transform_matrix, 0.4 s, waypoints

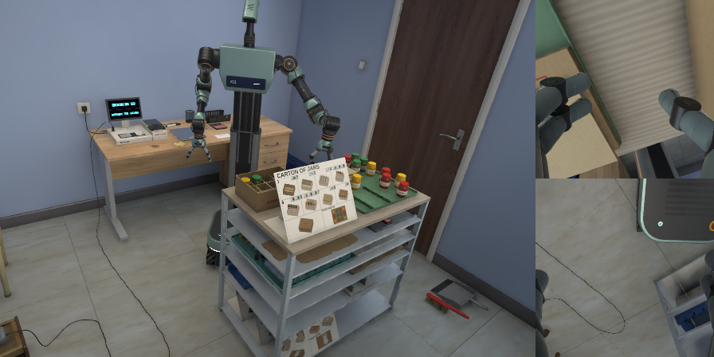R 98 -278 802, 0 1 -100, -9 100 1, 126, tips 0 -75 146, 12 74 147, -12 74 147. L 500 442 1012, 3 -11 -99, 26 -96 11, 57, tips 0 38 146, 12 -36 146, -12 -36 146. Base. Camera 2192 175 1751, -90 0 -45, -4 100 9
right matrix: -0.996 -0.086 0.001 0.098 -0.086 0.996 0.009 -0.278 -0.002 0.009 -1.000 0.802; gripper: 0.126; thumb: 0.000 -0.075 0.146; index: 0.012 0.074 0.147; middle: -0.012 0.074 0.147
left matrix: 0.965 0.260 0.029 0.500 0.262 -0.959 -0.111 0.442 -0.001 0.114 -0.993 1.012; gripper: 0.057; thumb: 0.000 0.038 0.146; index: 0.012 -0.036 0.146; middle: -0.012 -0.036 0.146
base: 0.000 0.000 0.000

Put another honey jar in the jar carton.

right matrix: -0.996 -0.086 0.001 0.098 -0.086 0.996 0.008 -0.278 -0.002 0.008 -1.000 0.802
left matrix: 0.912 0.408 0.040 0.455 0.410 -0.908 -0.083 0.579 0.002 0.092 -0.996 1.013
